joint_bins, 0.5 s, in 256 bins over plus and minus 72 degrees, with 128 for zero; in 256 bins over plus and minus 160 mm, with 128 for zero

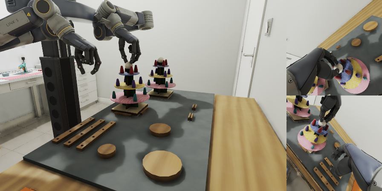R joints 98 76 -68 134 86 -79 12, 338 -273 220, 0 0 -100, 94 35 0, 23, tips 15 27 125, 23 65 125, 6 66 125, -10 41 66, -22 39 59. L joints -5 101 -86 93 64 -99 96, 426 -106 245, 1 0 -100, -100 -1 -1, 14, tips 15 -32 124, 24 -60 126, 6 -62 125, -10 -40 66, -22 -39 60. Torso joints 560. Base. Camera 784 -797 326, -37 88 -30, 92 39 0

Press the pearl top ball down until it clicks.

127 128 128 127 128 128 128 63 128 128 128 128 128 128 128 128 128 128 128 128 128 128 128 128 125 126 128 125 130 129 0 128 124 127 127 132 127 128 129 126 128 128 125 129 128 127 127 128 128 128
